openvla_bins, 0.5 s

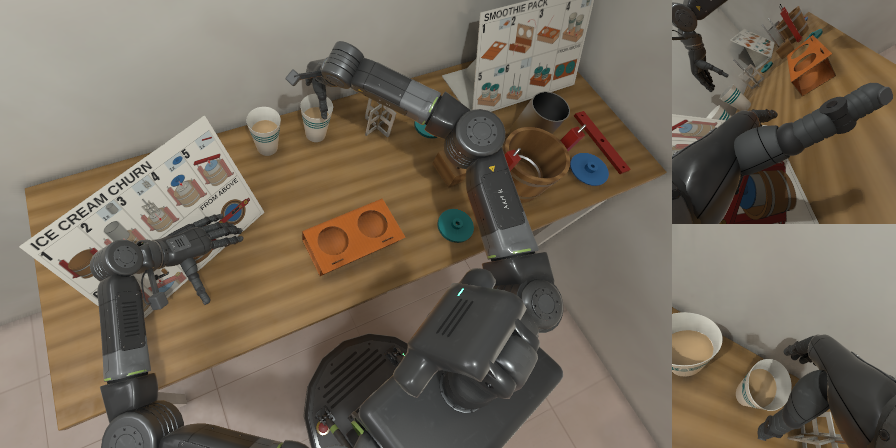R -49 -329 1006, -8 42 90, -33 -87 38, 96, tips 15 -12 123, 21 104 125, 4 106 126, -13 106 122, -28 104 102. L -293 78 906, 9 30 95, -80 59 -12, 96, tips 123 -11 37, 24 -128 112, 4 -136 116, -15 -128 112, -39 -123 85. Base. Camera 949, 8 -42 -90

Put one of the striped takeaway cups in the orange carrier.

128 116 133 126 129 128 255 128 128 128 128 128 128 128 128 128 128 128 128 128 128 128 128 128 128 128 128 128 255 128 128 128 128 128 128 128 128 128 128 128 128 128 128 128 128 128 128
